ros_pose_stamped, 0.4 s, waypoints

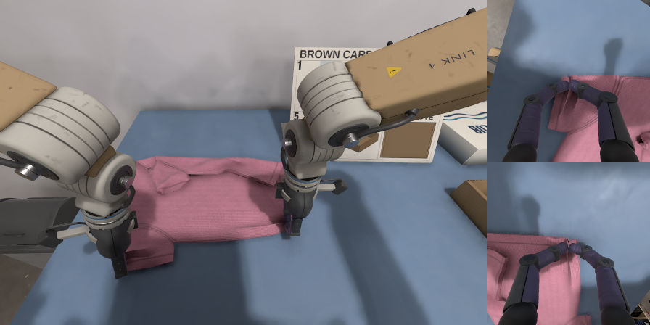R 353 -98 815, 0 0 -100, -100 -1 0, 0, tips 0 -9 144, 0 7 143. L 269 240 816, -13 22 -97, 87 49 0, 0, tips 0 8 144, 0 -6 142. Base. Head 0 45. Camera 116 0 1243, 70 0 -71, 0 -100 0
right_pose: {position: {x: 0.3531, y: -0.0982, z: 0.8147}, orientation: {x: 0.712, y: -0.702, z: 0.000, w: 0.000}}
right_gripper: {position: 0.0000}
right_thumb: {thumb_x: 0.0000, thumb_y: -0.0091, thumb_z: 0.1436}
right_index: {index_x: 0.0000, index_y: 0.0068, index_z: 0.1427}
left_pose: {position: {x: 0.2688, y: 0.2395, z: 0.8157}, orientation: {x: -0.500, y: -0.856, z: -0.066, w: 0.112}}
left_gripper: {position: 0.0000}
left_thumb: {thumb_x: 0.0000, thumb_y: 0.0083, thumb_z: 0.1436}
left_index: {index_x: 0.0000, index_y: -0.0060, index_z: 0.1424}
base: {forward: 0.0000, left: 0.0000, turn_left: 0.000}
head: {pan: 0.002, tilt: 0.786}

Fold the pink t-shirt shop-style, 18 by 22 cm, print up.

right_pose: {position: {x: 0.3584, y: -0.0982, z: 0.8207}, orientation: {x: 0.712, y: -0.702, z: 0.000, w: 0.001}}
right_thumb: {thumb_x: 0.0000, thumb_y: 0.0160, thumb_z: 0.1285}
right_index: {index_x: 0.0000, index_y: -0.0279, index_z: 0.1189}
left_pose: {position: {x: 0.2870, y: 0.2405, z: 0.8350}, orientation: {x: -0.529, y: -0.842, z: -0.060, w: 0.093}}
left_thumb: {thumb_x: 0.0000, thumb_y: -0.0166, thumb_z: 0.1276}
left_index: {index_x: 0.0000, index_y: 0.0279, index_z: 0.1185}
base: {forward: 0.0001, left: 0.0002, turn_left: 0.000}
